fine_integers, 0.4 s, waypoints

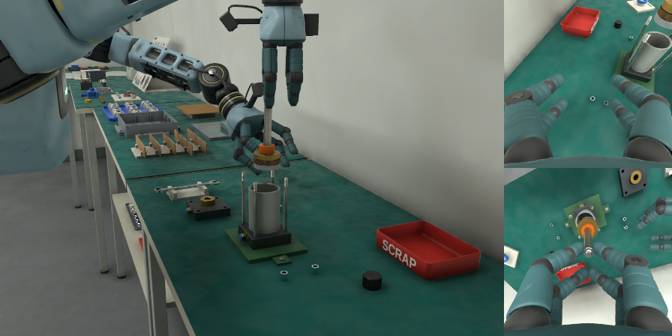R 435 -31 242, 0 0 -100, 34 94 0, 6, tips 19 -11 131, 19 12 131, -19 7 128, -19 -5 128. L 491 119 99, 28 -77 -57, -94 -34 0, 57, tips 18 36 131, 19 -37 131, -19 -37 131, -19 37 131. Base. Camera 120 -714 359, 35 89 -29, 93 -36 -1
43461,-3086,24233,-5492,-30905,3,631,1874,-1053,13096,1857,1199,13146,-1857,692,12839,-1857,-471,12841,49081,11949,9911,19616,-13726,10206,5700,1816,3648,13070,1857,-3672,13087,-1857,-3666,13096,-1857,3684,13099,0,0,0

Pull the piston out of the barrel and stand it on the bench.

50269,-220,25307,-5359,-30906,23,0,1874,64,12617,1857,-647,12296,-1857,-230,12405,-1857,504,12349,49106,11977,9903,19658,-13654,10146,5743,1817,3659,13045,1857,-3754,13082,-1857,-3705,13097,-1857,3723,13100,-14,-33,0
